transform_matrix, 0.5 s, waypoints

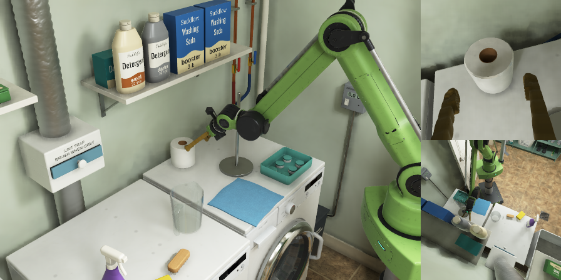R 716 -523 139, 46 -51 -73, -75 -67 0, 96. Camera 787 1057 1076, -7 -86 -50, -100 8 0
matrix: 0.487 -0.745 0.456 0.716 -0.540 -0.667 -0.514 -0.523 0.687 0.005 -0.727 0.139; gripper: 0.096

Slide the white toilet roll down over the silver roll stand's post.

matrix: 0.455 -0.781 0.427 0.732 -0.564 -0.624 -0.540 -0.535 0.689 0.005 -0.725 0.108
